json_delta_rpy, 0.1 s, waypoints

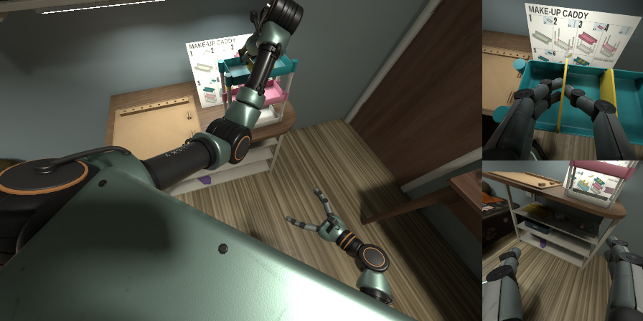R 387 -100 36, 46 82 -35, 89 -40 23, 126, tips 0 -75 146, 12 74 147, -12 74 147. L 703 280 330, 41 53 -74, 77 -64 -3, 0, tips 0 9 144, 12 -6 146, -12 -7 146. Base. Camera 115 29 677, 47 22 -86, 43 -90 0

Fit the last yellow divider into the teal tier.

{"right": {"position": {"x": 0.1, "y": -0.3, "z": -0.1}, "rotation": {"roll": -0.1, "pitch": 0.0, "yaw": 0.0}}, "left": {"position": {"x": -0.1, "y": 0.0, "z": -3.9}, "rotation": {"roll": 0.6, "pitch": -0.3, "yaw": -0.5}, "thumb": {"thumb_x": 0.0, "thumb_y": -19.2, "thumb_z": -10.7}, "index": {"index_x": 0.0, "index_y": 15.5, "index_z": -7.5}, "middle": {"middle_x": 0.0, "middle_y": 14.0, "middle_z": -6.9}}, "base": {"forward": 0.4, "left": 0.4, "turn_left": 0.0}}
